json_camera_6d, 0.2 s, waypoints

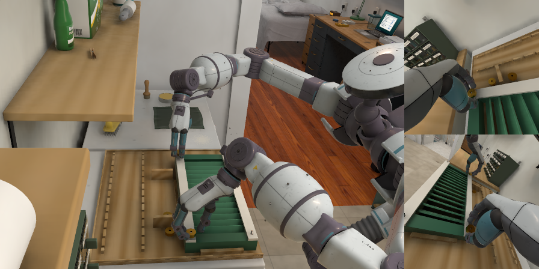R -79 54 1438, -8 90 44, -17 42 -89, 30, tips 21 33 153, 33 83 155, 9 83 154. L -24 254 1084, -11 88 47, 88 -13 45, 28, tips 22 -34 153, 34 -82 154, 9 -84 154. Base. Camera 825, 7 -87 -48
{"right": {"position": [-0.079, 0.054, 1.438], "rotation": [0.983, 0.142, -0.115, -0.165, 0.422, -0.891], "gripper": 0.030, "thumb": [0.021, 0.033, 0.153], "index": [0.033, 0.083, 0.155], "middle": [0.009, 0.083, 0.154]}, "left": {"position": [-0.024, 0.254, 1.084], "rotation": [-0.454, -0.466, 0.759, 0.883, -0.127, 0.451], "gripper": 0.028, "thumb": [0.022, -0.034, 0.153], "index": [0.034, -0.082, 0.154], "middle": [0.009, -0.084, 0.154]}, "base": [0.000, 0.000, 0.000]}

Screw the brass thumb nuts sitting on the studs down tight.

{"right": {"position": [-0.080, 0.056, 1.439], "rotation": [0.996, 0.021, 0.091, 0.073, 0.442, -0.894], "gripper": 0.030, "thumb": [0.021, 0.033, 0.153], "index": [0.033, 0.083, 0.155], "middle": [0.009, 0.083, 0.154]}, "left": {"position": [-0.024, 0.256, 1.086], "rotation": [-0.654, -0.396, 0.645, 0.750, -0.230, 0.620], "gripper": 0.028, "thumb": [0.022, -0.035, 0.153], "index": [0.034, -0.081, 0.154], "middle": [0.009, -0.083, 0.154]}, "base": [0.000, 0.000, 0.000]}
